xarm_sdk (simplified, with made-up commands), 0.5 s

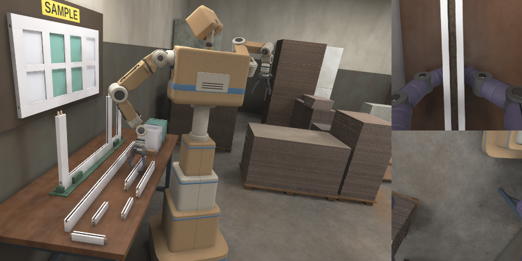R 170 -497 1228, 0 0 -100, 0 100 0, 126, tips 0 -74 146, 0 74 147. L -55 386 753, -32 12 -94, 37 93 0, 11, tips 0 13 145, 0 -15 146. Base. Camera -1398 513 1453, 90 -31 -30, -29 -95 11
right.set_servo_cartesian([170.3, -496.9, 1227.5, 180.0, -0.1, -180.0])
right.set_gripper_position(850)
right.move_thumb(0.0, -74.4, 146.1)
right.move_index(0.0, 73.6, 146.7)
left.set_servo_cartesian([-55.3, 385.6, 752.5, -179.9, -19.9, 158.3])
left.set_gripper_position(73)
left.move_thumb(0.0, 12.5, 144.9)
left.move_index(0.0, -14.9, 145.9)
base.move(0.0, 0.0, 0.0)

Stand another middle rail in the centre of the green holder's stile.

right.set_servo_cartesian([170.4, -496.9, 1227.5, 180.0, -0.2, -180.0])
left.set_servo_cartesian([-55.2, 385.5, 794.2, -179.9, -19.9, 158.3])
left.set_gripper_position(2)
left.move_thumb(0.0, -17.4, 126.9)
left.move_index(0.0, 28.1, 115.7)
